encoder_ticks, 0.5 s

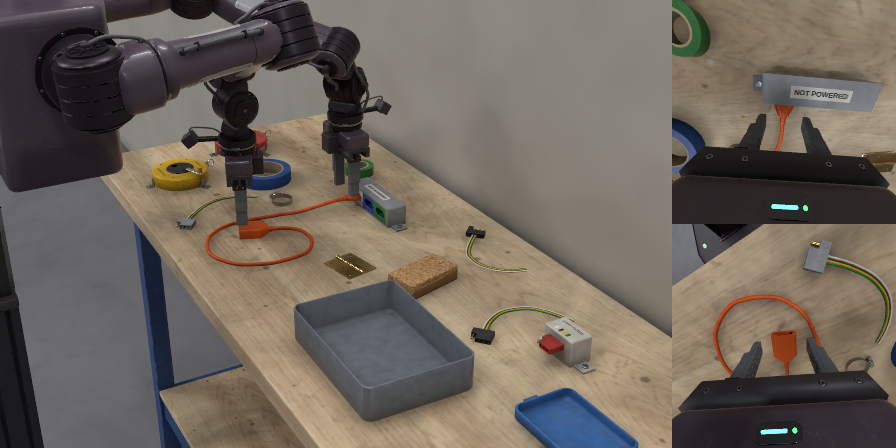R joints 96 -4 -114 91 -65 5 27, 387 79 903, -1 0 -100, 37 93 0, 63. L joints 95 3 -128 52 -61 26 -36, 614 90 902, 0 0 -100, 0 -100 0, 50. Torso joints 783. Base. Camera -210 -1516 1706, 40 80 -44, 89 -45 -2
3135,1997,750,3080,1304,2107,2352,63,3123,2086,594,2638,1350,2342,1634,50,783,0,0,2048

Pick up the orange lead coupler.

3096,1990,710,3031,1340,2089,2315,63,3042,2025,594,2470,1339,2355,1557,50,783,0,0,2048
